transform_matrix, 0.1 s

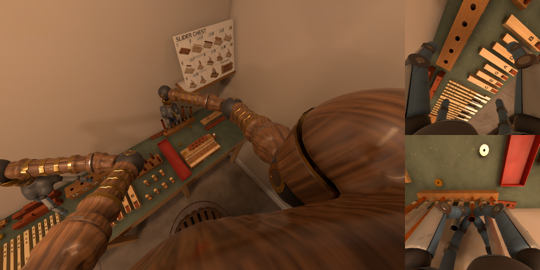R 812 -102 905, 9 2 -100, 53 84 6, 11, tips 0 -18 175, 15 0 175, 0 13 174, -15 0 174. L 536 542 980, 0 0 -100, 0 -100 0, 195, tips 0 110 179, 110 0 179, 0 -110 179, -110 0 179. Base. Head -25 56. Camera 103 -30 1715, 50 -24 -83, -42 -91 0
right matrix: -0.841 0.534 0.086 0.812 0.538 0.843 0.020 -0.102 -0.062 0.063 -0.996 0.905; gripper: 0.011; thumb: 0.000 -0.018 0.175; index: 0.015 0.000 0.175; middle: 0.000 0.013 0.174; ring: -0.015 0.000 0.174
left matrix: 1.000 0.000 -0.003 0.536 0.000 -1.000 0.000 0.542 -0.003 0.000 -1.000 0.980; gripper: 0.195; thumb: 0.000 0.110 0.179; index: 0.110 0.000 0.179; middle: 0.000 -0.110 0.179; ring: -0.110 0.000 0.179
base: 0.000 0.000 0.000
head: -0.438 0.980

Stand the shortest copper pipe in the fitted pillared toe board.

right gripper: 0.000; thumb: 0.000 -0.014 0.173; index: 0.005 0.000 0.169; middle: 0.001 0.005 0.169; ring: -0.005 0.000 0.169
left matrix: 1.000 0.000 -0.002 0.536 0.000 -1.000 0.000 0.542 -0.002 0.000 -1.000 0.980
head: -0.435 0.980
